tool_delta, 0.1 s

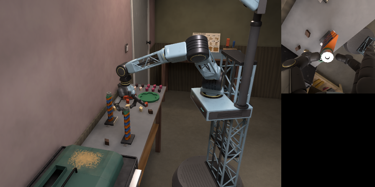R -109 771 1385, 0 100 0, 87 0 49, 43, tips 0 -35 158, 30 120 162, 0 32 160, -30 122 159. Base. Camera 1017, -1 43 90, 100 2 0

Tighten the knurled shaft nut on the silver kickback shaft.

R500499499500500451499t500500500i500503497m500501500r500503497 B500500500
